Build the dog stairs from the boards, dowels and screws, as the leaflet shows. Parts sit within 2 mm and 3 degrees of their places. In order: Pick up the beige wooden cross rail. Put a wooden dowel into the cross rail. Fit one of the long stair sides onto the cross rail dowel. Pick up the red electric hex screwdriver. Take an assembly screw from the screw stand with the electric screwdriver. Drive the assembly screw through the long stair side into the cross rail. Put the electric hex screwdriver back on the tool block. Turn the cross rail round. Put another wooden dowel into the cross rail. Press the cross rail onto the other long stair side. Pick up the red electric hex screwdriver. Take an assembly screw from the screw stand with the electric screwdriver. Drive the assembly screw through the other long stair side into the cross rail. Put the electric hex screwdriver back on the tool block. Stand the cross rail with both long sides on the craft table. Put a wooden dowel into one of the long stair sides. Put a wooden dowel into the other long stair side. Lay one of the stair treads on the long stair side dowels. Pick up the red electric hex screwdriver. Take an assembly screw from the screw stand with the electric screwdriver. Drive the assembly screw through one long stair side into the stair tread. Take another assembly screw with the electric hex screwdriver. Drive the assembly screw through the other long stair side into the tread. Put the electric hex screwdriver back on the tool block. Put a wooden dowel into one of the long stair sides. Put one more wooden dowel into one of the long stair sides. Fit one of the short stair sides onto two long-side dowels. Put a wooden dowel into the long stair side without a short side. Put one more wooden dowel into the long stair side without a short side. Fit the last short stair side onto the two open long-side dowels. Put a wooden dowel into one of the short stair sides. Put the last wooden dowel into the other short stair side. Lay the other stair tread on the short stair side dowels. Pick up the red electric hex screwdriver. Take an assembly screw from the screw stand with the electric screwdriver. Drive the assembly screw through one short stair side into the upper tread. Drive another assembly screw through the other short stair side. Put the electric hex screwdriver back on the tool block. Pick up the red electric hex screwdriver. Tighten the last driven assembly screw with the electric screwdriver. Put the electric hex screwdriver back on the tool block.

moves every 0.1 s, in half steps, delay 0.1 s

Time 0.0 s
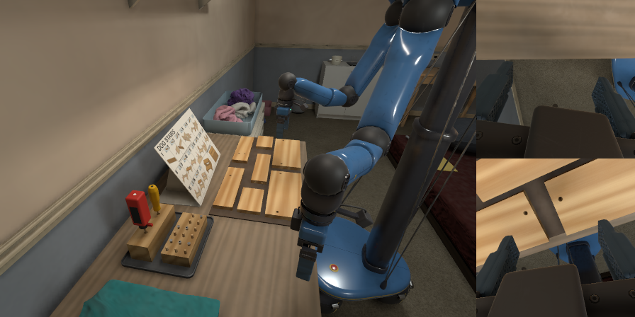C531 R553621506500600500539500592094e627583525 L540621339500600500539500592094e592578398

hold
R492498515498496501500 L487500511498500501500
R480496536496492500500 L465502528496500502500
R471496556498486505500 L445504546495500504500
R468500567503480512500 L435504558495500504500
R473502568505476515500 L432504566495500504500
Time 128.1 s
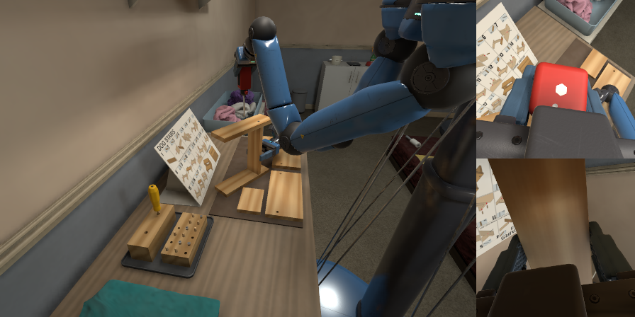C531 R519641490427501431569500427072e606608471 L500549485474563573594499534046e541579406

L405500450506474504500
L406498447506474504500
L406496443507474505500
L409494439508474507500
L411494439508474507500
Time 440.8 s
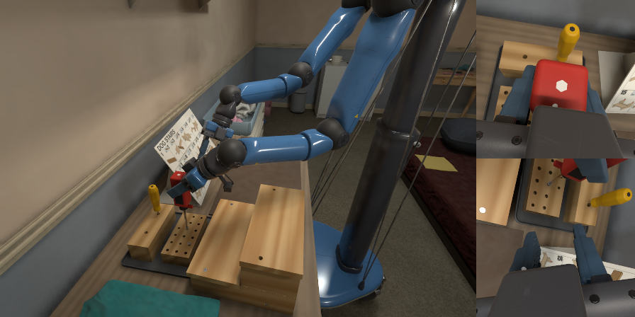C531 R474608422465583456413454484041e561552492 L453614395425564519524500597046e571577413

L497478499
L497472499
L500466500
L503462501
L500460500
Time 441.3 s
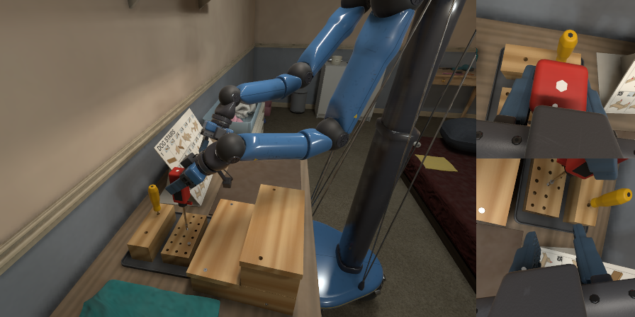C531 R474608422465583456413454484041e561552492 L452608395425564519524500597046e571577413

L500464500
L500464500
L500466500
L500478500
L503490501
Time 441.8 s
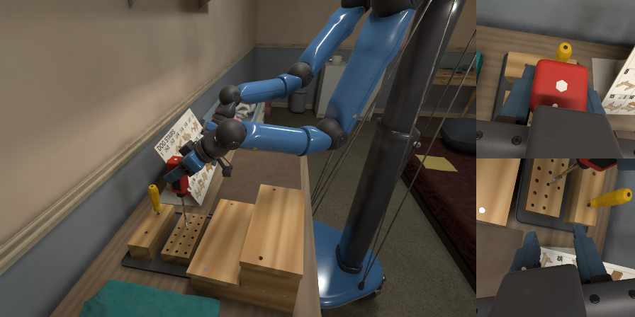C531 R474608422465583456413454484041e561552492 L452600395425564519524500597046e570577413

hold
hold
hold
hold
L498480501
L494462501499500503500
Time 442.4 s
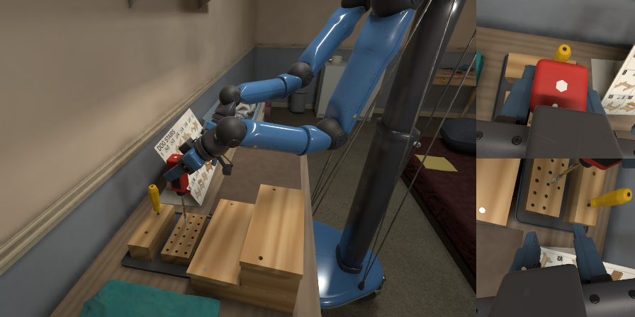C531 R474608422465583456413454484041e561552492 L452599395425564519524500597046e569577412

L481448498495502509500
L470444497495502513500
L468446498496502515500
L475458499495502513500
L488476499497502508500
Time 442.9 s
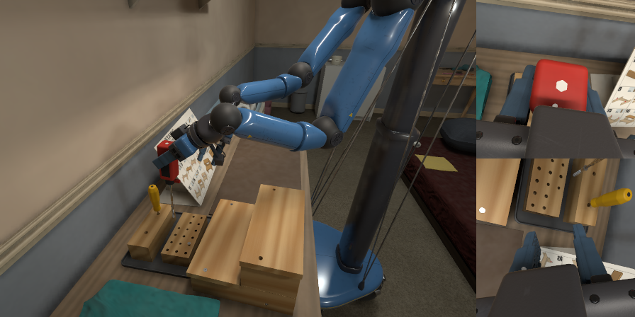C531 R474608422465583456413454484041e561552492 L446586395420557518525505597046e564575411

L497490499
L502496499
hold
hold
hold
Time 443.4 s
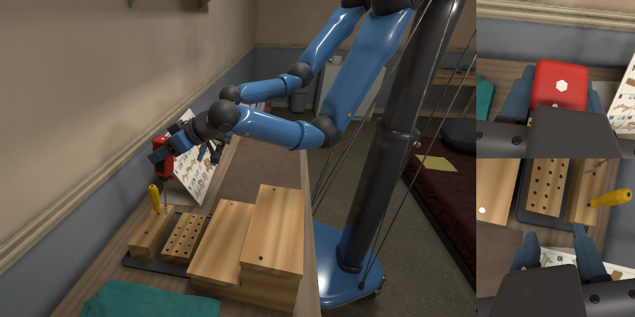C531 R474608422465583456413454484041e561552492 L445584394419555518526507596046e564575411

L503498501
hold
hold
L503496501
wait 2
B499501502
B497507508
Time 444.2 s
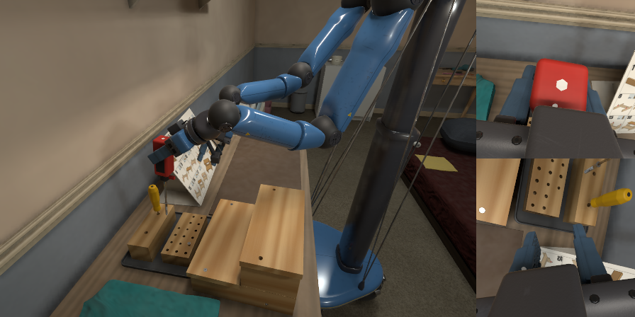C531 R474608422465583456413454483041e561552492 L445584394419555518526507596046e564575411

B493515517
B489523525
B485528532
B483533537
B482536541
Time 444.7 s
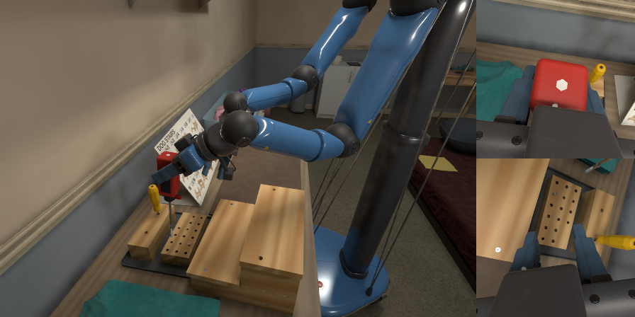C531 R482608397469583453414454476041e563552477 L455584367418556510517507598046e572575397

B481537542
B481535541
B483533538
B485529533
B488523527
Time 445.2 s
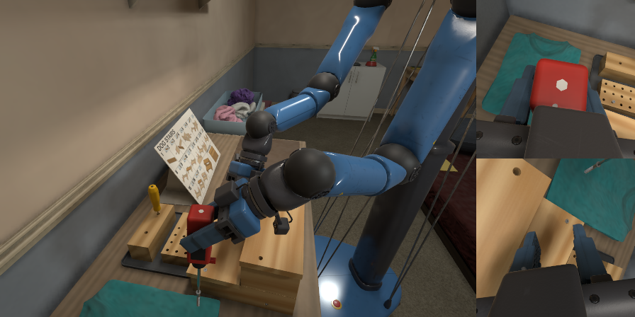C531 R504608352477583449420454462041e571552442 L483584318417555497501506600046e594575364

B492516519
B496509511
hold
hold
hold
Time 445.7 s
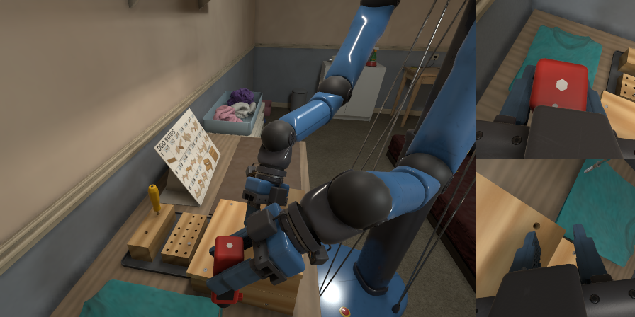C531 R510608343479583448421454459041e574552435 L490584308417555494497507600046e600575358

hold
hold
hold
R485504525499508494500 L504490531502508499500
R465510557497518484500 L503482572502518499500
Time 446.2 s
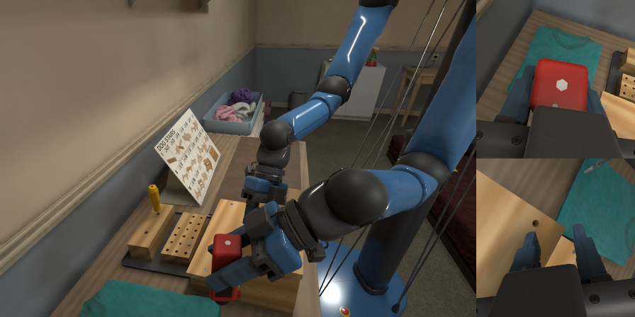C531 R509609344479583448419455461041e573553436 L491584310417556496499506600046e600575359

R454518580495524480500 L504474600502522499500
R455524590494528478500 L507468612503526496500
R462530592493528477500 L512468612503528496500
R469534588494528478500 L516466608502530499500
R474538585495530480500 L522466605503530501500
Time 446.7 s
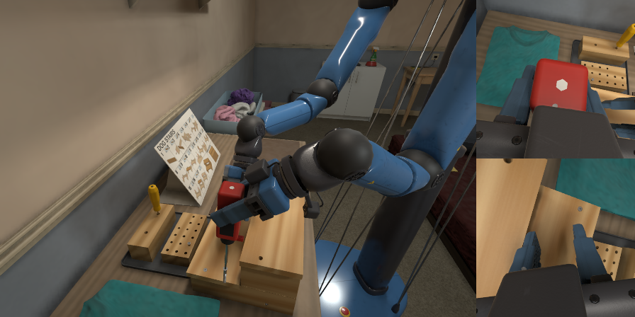C531 R498615366483584448406471483041e570557446 L492577336419557514520504598046e602577364

R480540587496530478500 L525466603502530499500
R482540588496528478500 L529466606502530499500
R483540590494528478500 L533466606502530499500
R487540593495530480500 L538468606501530497500
R489538587495528480500 L541470604499530498500
